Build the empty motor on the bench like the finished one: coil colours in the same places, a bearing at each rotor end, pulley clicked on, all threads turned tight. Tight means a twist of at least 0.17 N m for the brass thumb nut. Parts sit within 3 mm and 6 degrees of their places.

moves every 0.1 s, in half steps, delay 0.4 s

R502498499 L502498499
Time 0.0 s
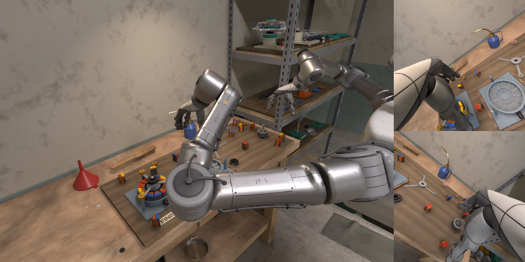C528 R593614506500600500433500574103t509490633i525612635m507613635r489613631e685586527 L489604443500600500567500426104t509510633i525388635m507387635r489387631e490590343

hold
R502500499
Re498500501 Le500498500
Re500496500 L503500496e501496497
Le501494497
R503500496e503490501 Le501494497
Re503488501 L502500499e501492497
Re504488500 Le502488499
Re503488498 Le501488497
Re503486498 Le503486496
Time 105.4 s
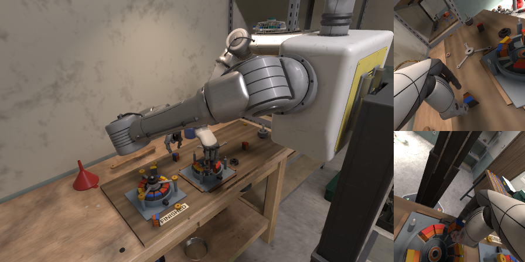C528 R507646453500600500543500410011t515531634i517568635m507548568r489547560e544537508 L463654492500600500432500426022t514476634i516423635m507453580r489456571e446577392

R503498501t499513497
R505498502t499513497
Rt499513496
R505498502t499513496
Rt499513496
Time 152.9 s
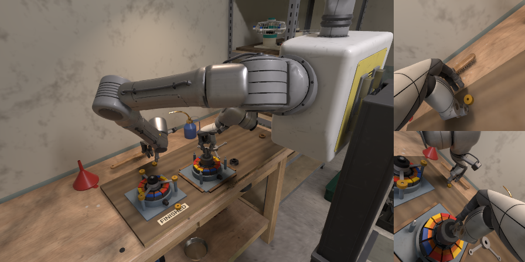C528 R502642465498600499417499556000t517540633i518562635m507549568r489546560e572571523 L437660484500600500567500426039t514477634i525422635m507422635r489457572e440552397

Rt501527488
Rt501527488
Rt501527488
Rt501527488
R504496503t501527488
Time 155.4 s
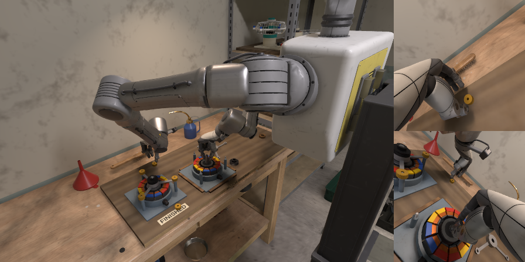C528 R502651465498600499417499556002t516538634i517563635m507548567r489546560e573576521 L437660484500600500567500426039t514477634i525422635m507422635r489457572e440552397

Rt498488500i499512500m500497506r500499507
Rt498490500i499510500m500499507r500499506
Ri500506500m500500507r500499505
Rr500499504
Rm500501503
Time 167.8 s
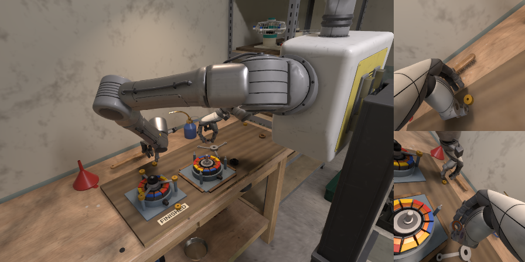C528 R504641488500600500405500533022t515531634i526569635m507570635r489547560e609599519 L437659484500600500567500426039t514477634i525422635m507422635r489457572e440552397

R497506454t503535485
R502504478t503535485
Rt503535485
Rt503535485
Rt503535485
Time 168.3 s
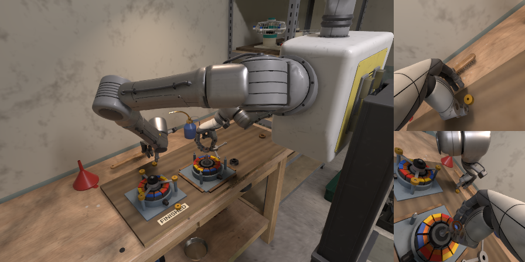C528 R501639466500600500406500533022t515531634i526569635m507570635r489547560e596607510 L437659484500600500567500426039t514477634i525422635m507422635r489457572e440552397

Rt503535485
Rt503535485
R503500501t503535485
R504500503t503535485
Rt503535485
Rt503535485
Rt503535485
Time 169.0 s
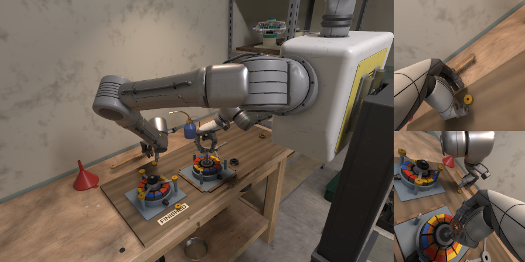C528 R501640465500600500405500533022t515531634i526569635m507570635r489547560e595608508 L437660484500600500567500426039t514477634i525422635m507422635r489457572e440552397

Rt503535485
R503502498t503535485
R505510497501500502500t503535485
R505514497t503535486
R504512500t503535486
R503508501t503535485
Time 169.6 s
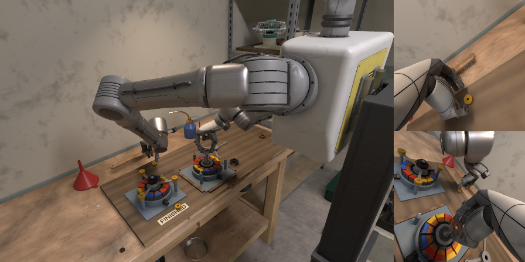C528 R501640465500600500405500533022t515531634i526569635m507570635r489547560e596608508 L437660484500600500567500426039t514477634i525422635m507422635r489457572e440552397

R502506499t503535485
R501506497t503535485
R501506497t503535486
R503510498t503535486
R503516498t503535485m499482492
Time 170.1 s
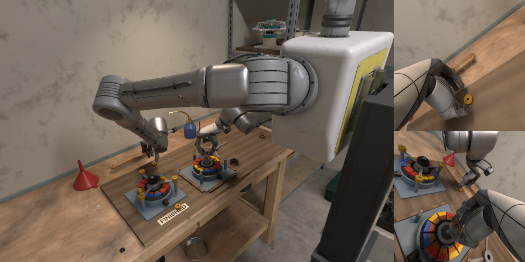C528 R502643465499600501405499533022t515531634i526569635m507570635r489547560e597609507 L437660484500600500567500426039t514477634i525422635m507422635r489457572e440552397

R503522498t503535485
R502522499t503535486
R502522499t503535486
R502524499t503535485e504502500
R503522498t503535485
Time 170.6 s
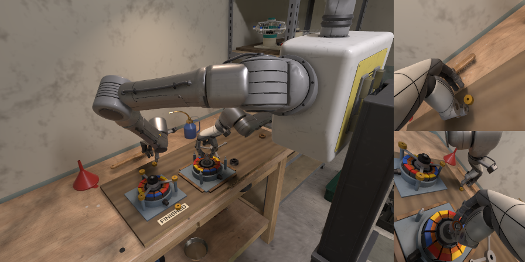C528 R502647465499600501405499533022t515531634i526569635m507570635r489547560e598610506 L437660484500600500567500426039t514477634i525422635m507422635r489457572e440552397

R503518501t503535486
R504514500t503535485
R504516500t504535485m499483492
R503512501t504535485
R504504500t504535485
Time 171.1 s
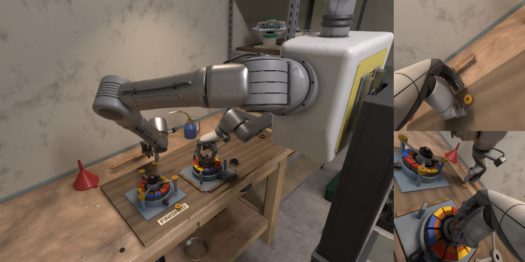C528 R502653464499600501405499533022t515531634i526569635m507570635r489547560e600612505 L437659484500600500567500426039t514477634i525422635m507422635r489457572e440552397

R504502500t504536485
Rt504535485m499483493
R503502498t504536485
Rt504535485
Rt503531488i498484494m499486494
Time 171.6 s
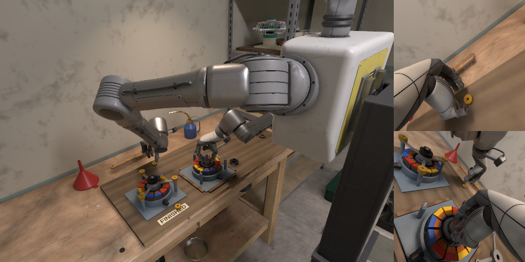C528 R502653465499600501405499533022t515531634i526569635m507569634r489547560e600612505 L437660484500600500567500426039t514477634i525422635m507422635r489457572e440553397

Rt501513497i499493498m500494498
Rt500499500i499500500m501500500
Ri499501500m500501500
Ri500501500m500501500
Rt500500499i500501500m500501500
Rt500499500i500502500m500502500
Rt499494500i500506500m500506500r500499502
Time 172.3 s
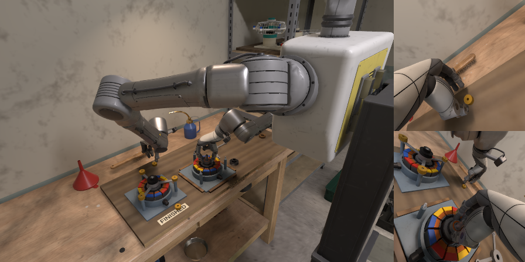C528 R501653464499600501405499533024t515529634i526569635m507570634r489547560e600612505 L437660484500600500567500426039t514477634i525422635m507422635r489457572e440552397

Rt499492500i500509500m500511500r500497506
Rt498491500i500511500m500511500r500497507
Rt499492500i500510500m500510500r500498507
Rm500505500r500499505
Rr500500503
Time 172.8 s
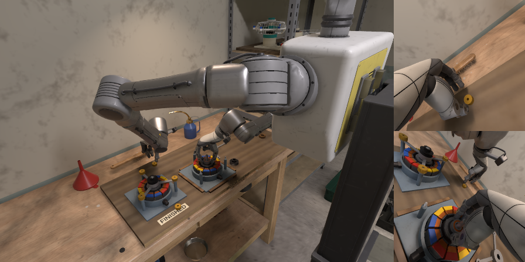C528 R502653464499600500405499533034t514525634i526575635m507576635r489546562e600612505 L437660484500600500567500426039t514477634i525422635m507422635r489457572e440552397

hold
Rr500500501
R503486501
R503468501
R506456515
R510452535e506468536
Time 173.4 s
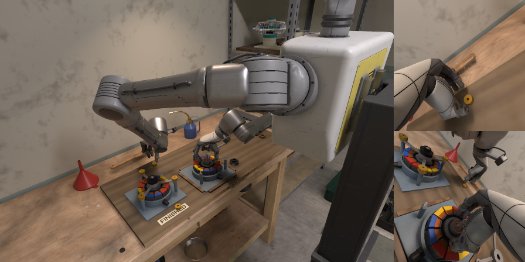C528 R502653464499600500405499533055t513515634i526587635m507587635r489543571e600612505 L437660484500600500567500426039t514477634i525422635m507422635r489457572e440552397

R517468564e525462545
R522492586e549464546
R527510597e557466541
R525518598e557468537
R524524597500502500500e553470530
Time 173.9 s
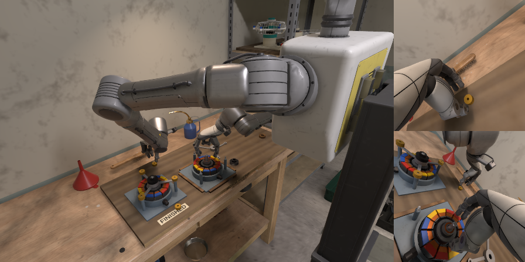C528 R502645468499600501405499533055t513515634i526587635m507587635r489543571e600609509 L437660483500600500567500426039t514477634i525422635m507422635r489457572e440552397

R523528595e549472526
R523532590
R522534586
R518534570
R514532550
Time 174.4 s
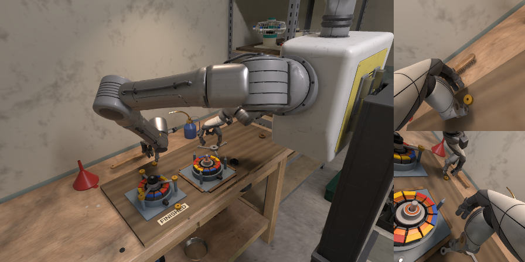C528 R508648493500600500406499533055t513515634i526587635m507587635r489543571e614600519 L437660484500600500567500426039t514477634i525422635m507422635r489457572e440552397

R507520526
R504506507
hold
hold
hold
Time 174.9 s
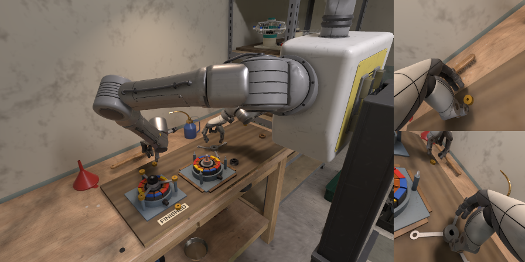C528 R513657513500600500406500533055t513515634i526587635m507587635r489543571e624596522 L437659484500600500567500426039t514477634i525422635m507422635r489457572e440552397

hold
R501498497
R500498496
hold
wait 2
R502518499499500498500
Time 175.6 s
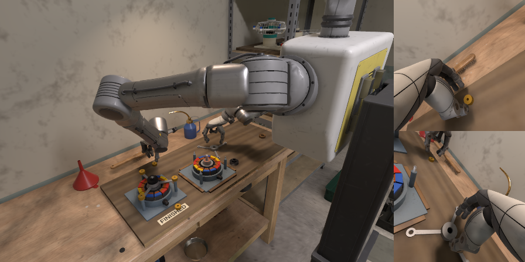C528 R513658515499600500406499533055t513515634i526587635m507587635r489543571e624596522 L437660484500600500567500426039t514477634i525422635m507422635r489457572e440552397

R500538500
R499544498
R501536497
R502520499
R502506499
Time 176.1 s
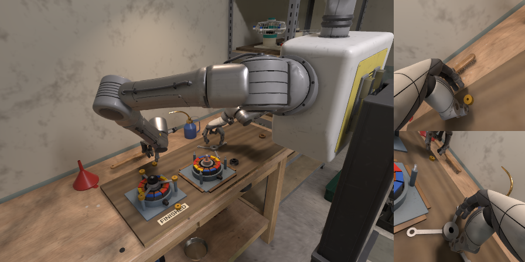C528 R513661514500600500406500533055t513515634i526587635m507587635r489543571e624596522 L437659484500600500567500426039t514477634i525422635m507422635r489457572e440552397

Rm500500501
hold
Rt500502500i500498500m500499501 L502498499
R503502498t501505500i500495500m500496500
Rm500496500
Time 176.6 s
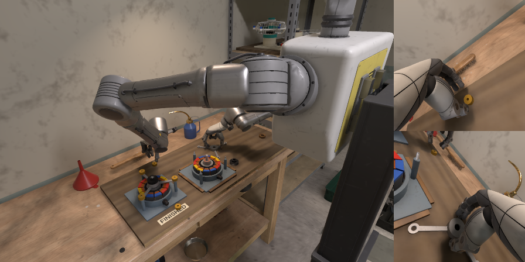C528 R513667514500600500406500533055t513515634i526587635m507587634r489543571e623600519 L437659484500600500567500426039t514477634i525422635m507422635r489457572e440552397

Rt501504500i500495500m500496500
Rt500499500i500495500m500496501
Ri500495500m500496501
Ri500495500m500496500
Ri500495500m500495500
Ri500495500m500495500
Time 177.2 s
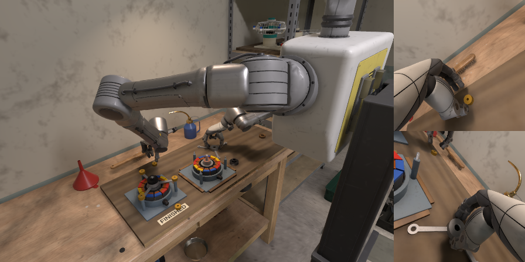C528 R513667514500600500406500533046t513519634i526581635m507583635r489543571e623600519 L437659484500600500567500426039t514477634i525422635m507422635r489457572e440552397

Ri500495500
Ri499500500m500496501
Rm500496500
Rm500496500
Rt500501500i500499499m499500500
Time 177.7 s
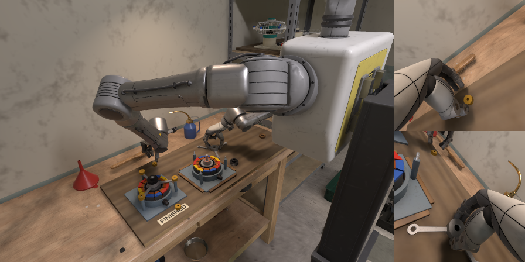C528 R513667514500600500406500533041t513518634i526574636m507577635r489543571e623600519 L437659484500600500567500426039t514477634i525422635m507422635r489457572e440552397

Rt501509499i500494499m500497499r500500499
Rt501518498i499491498m500493498r500500497
R503498498t502522496i499488497m500490497
R503482498500492500500t501521496r500500497e495474519
R502460495500478500500t501522495i498487497m499489497r500500497e494452535
R497434486500460500500t501520496i498488497m499491497r500500497
R495420471500446500500t502522495i498488497m499490497r500500497
R491418455500438500500t502522495r500501497
R488426441499436498500t502522495r500501497
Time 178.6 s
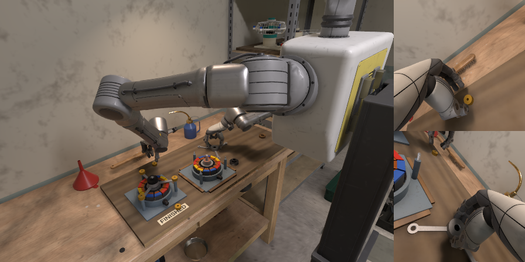C528 R513666514500600500405500531036t514521634i526573635m507574635r489543568e623599520 L437659484500600500567500426039t514477634i525422635m507422635r489457572e440552397

R485436431499438498500t501522495r500501497
R482446423497438499500t501522495r500501498
R482456418497436499500t501522495
R482464414497436499500t501522495r500502499
R482472409499436498500t501522495
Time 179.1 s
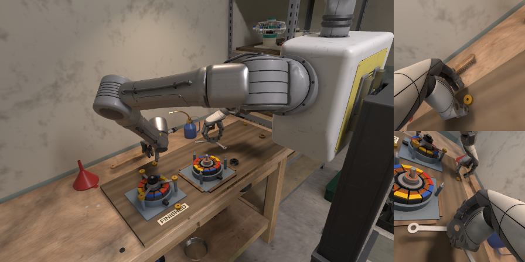C528 R511648505500600501401500484036t514521634i526573635m506573635r489544563e618577533 L437659484500600500567500426039t514477634i525422635m507422635r489457572e440552397

R481478408499438498500t501522495
R482488409499438498500t501522495
R484498413498440501500t501522495
R486508430498452501500t501522495
R492512452500464500500t501522495
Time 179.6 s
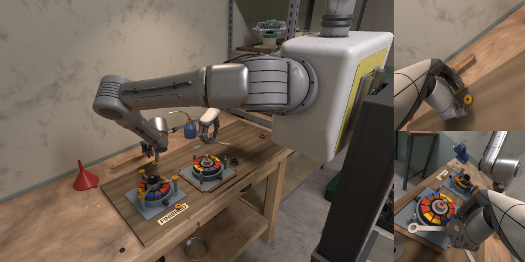C528 R506638484500600501426500433036t514521634i526573635m506573635r489546561e598557537 L437659484500600500567500426039t514477634i525422635m507422635r489457572e440552397

R498508476500480500500t501522495e465508483
Rt501522495
R503498498t500519496i499489497m501492497
Rt500515497i499491498m501494498
Rt500515497
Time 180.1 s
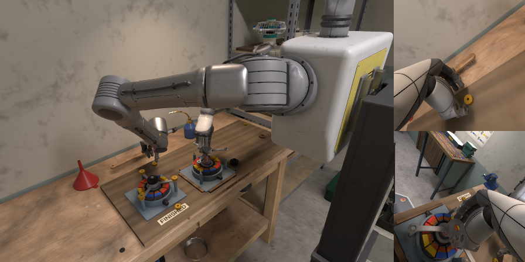C528 R501639465500600500465500406036t514521634i526573635m506573635r489547560e577554531 L437660484500600500567500426039t514477634i525422635m507422635r489457572e440552397

Rt500516497
R504500500t500516497
Rt500516497
Rt500516497
Rt500516497
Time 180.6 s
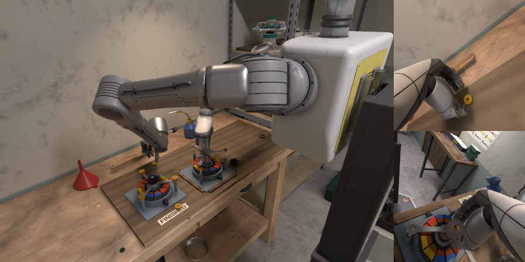C528 R501639464500600500468500405036t514520634i526573636m507573635r489547560e575554530 L437659484500600500567500426039t514477634i525422635m507422635r489457572e440552397

Rt500516497
Rt500516497
R502500499t500516497
R503506496501498497500t500516497
R504512495t500516497
R503518496t500516497
R502522499t500516497
R502524499t500516497
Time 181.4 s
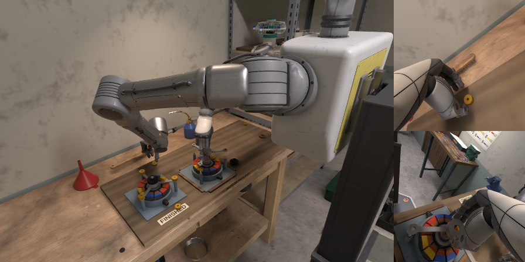C528 R501640464500600500468500405036t514520634i526573636m507573635r489547560e576554530 L437659484500600500567500426039t514477634i525422635m507422635r489457572e440552397

R503524498t501518497i498490498m499492498
R503522498t501520496i498489497
R503522498t501523495i498488496m499490497
R503524501t501522495
R503520501t501523495
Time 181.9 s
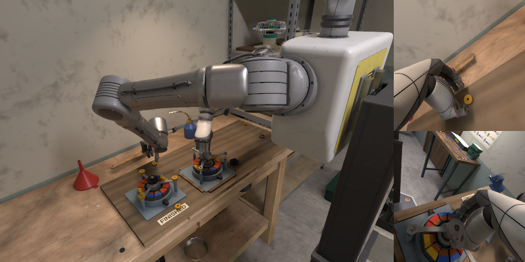C528 R501645464501600500468501405036t514520634i526573636m507573635r489547560e574558529 L437659484500600500567500426039t514477634i525422635m507422635r489457572e440552397

R503510498t501523495
Rt501523495i499489497m500492497
Rt501523495m500492498
Rt501523495
R504504500t500512498i499495499m500496499
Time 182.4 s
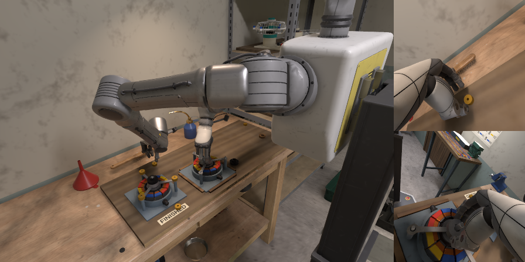C528 R501651464501600500468500405036t514520634i525572635m506572635r489547560e574562527 L437659484500600500567500426039t514477634i525422635m507422635r489457572e440552397

Rt500500501i499500500m499500500
Rt500499500m500501500
Ri500501500
Rt500500499i500501500m500502501
Ri500502500
Rt499496500i500505500m500507502
Rt499493500i500511500m500516502r500498505
Ri500512500m500520502r500497507
Rt500498500m501521502r500497507
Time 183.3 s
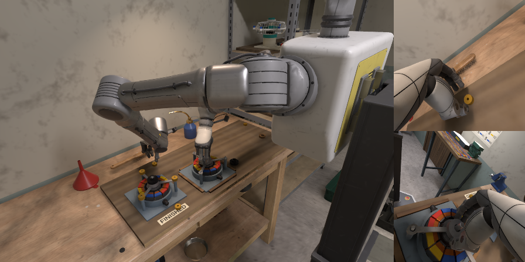C528 R501652464501600500468500405039t513517634i525574635m506572633r489547560e574563527 L437659484500600500567500426039t514477634i525422635m507422635r489457572e440552397

Rt500502500m501517502r500499506
Rm501513502
R503494498t500502500
R503478498r500500501e494484501
R505456502502510499500m500501501e507464512
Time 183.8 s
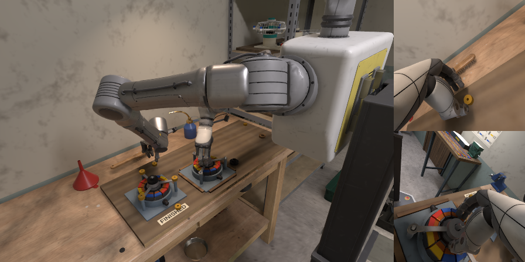C528 R501652464501600500468500405060t512511634i525587635m507588634r489543568e575563527 L437659484500600500567500426039t514477634i525422635m507422635r489457572e440552397

R514434504501528502500m499492500e527452524
R530434513501546502500m499490500e558462534
R555448525500558500500e596502536
R570470532498566501500
R575488536498568501500
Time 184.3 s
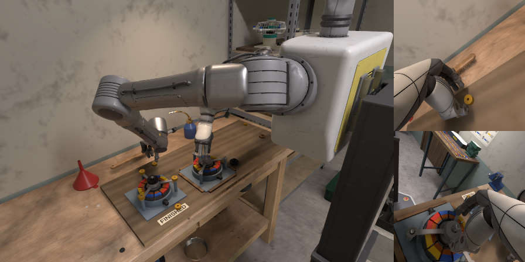C528 R502645464501600500463501407062t513514634i525587635m507597636r489543571e575559529 L437660484500600500567500426039t514477634i525422635m507422635r489457572e440552397

R576508538500570500500
R573522537500570500500
R569536533501570502500
R562548530503570501500
R552560524502568499500
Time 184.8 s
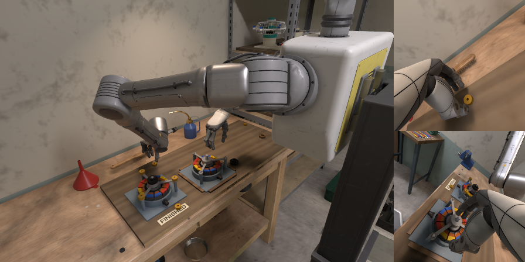C528 R517636472501600500419500441058t513514634i525587635m506588636r489543571e602562537 L437659484500600500567500426039t514477634i525422635m507422635r489457572e440552397

R543568520502568499500
R530566513502560499500
R520556507503548501500e522566444
R510538501504530500500e507542464
R504518500502514499500e499522482
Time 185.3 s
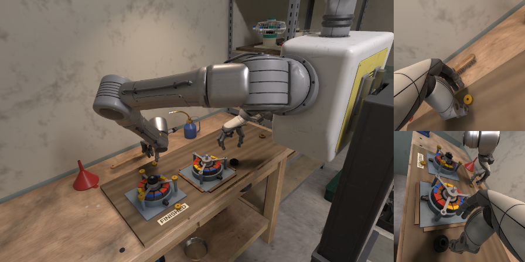C528 R532647480500600499400500501058t513514634i525587635m506588636r489543571e632588526 L437659484500600500567500426039t514477634i525422635m507422635r489457572e440552397

hold
hold
hold
R501520497502498499500
R501538497
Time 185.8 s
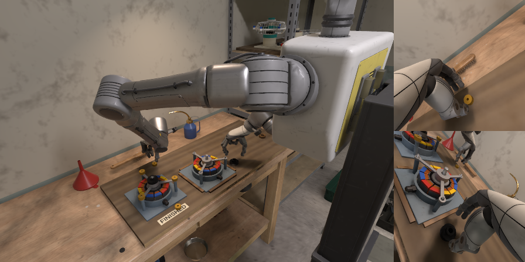C528 R535657482500600500405500531058t513514634i525587635m506588636r489543571e639603514 L437659484500600500567500426039t514477634i525422635m507422635r489457572e440552397

R501550497
R502548499
R502532499501500502500
hold
hold
